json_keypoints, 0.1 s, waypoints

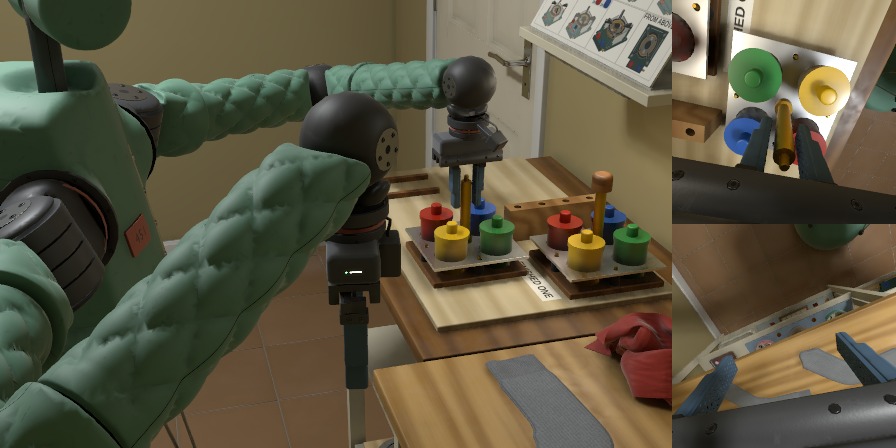R 448 -425 1124, 0 0 -100, 0 100 0, 110. L 659 256 973, 0 0 -100, -98 -21 0, 27. Base. Camera 436 -1180 1603, 0 91 -42, 100 -1 -4
{"right": {"points": [447.8, -424.8, 1243.9, 447.5, -489.8, 1123.9, 447.5, -359.8, 1123.9]}, "left": {"points": [659.2, 256.8, 1093.2, 635.6, 251.5, 973.3, 682.0, 261.4, 973.1]}, "base": [0.0, 0.0, 0.000]}

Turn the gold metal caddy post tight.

{"right": {"points": [447.7, -424.5, 1243.8, 447.6, -489.6, 1123.9, 447.6, -359.6, 1123.7]}, "left": {"points": [659.9, 256.4, 1092.5, 636.2, 251.2, 972.6, 682.7, 260.9, 972.4]}, "base": [0.0, 0.1, 0.001]}
